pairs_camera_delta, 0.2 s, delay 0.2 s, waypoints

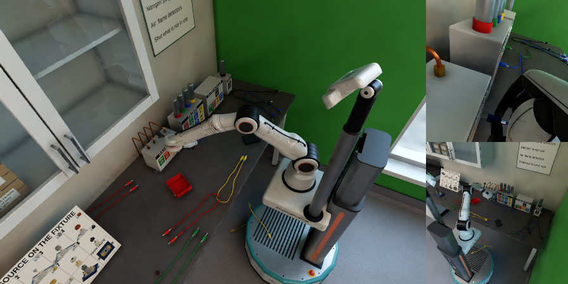R -191 35 1564, -20 50 84, 58 -63 51, 0, tips 24 53 155, 26 80 156, 9 64 88, -14 61 79, -32 60 72. Base. Camera 2049, -7 -67 -73

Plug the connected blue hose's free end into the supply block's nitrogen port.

position x=-3 y=+1 z=+1 rotation rx=+0.7 ry=-0.3 rz=+0.9 grip=+1 thumb thumb_x=+7 thumb_y=+28 thumb_z=-17 index index_x=+5 index_y=-25 index_z=-16 middle middle_x=+0 middle_y=+0 middle_z=-2 ring ring_x=+0 ring_y=+1 ring_z=-2 little little_x=+1 little_y=+1 little_z=-1 | base forward=+1 left=+0 turn_left=+0.0
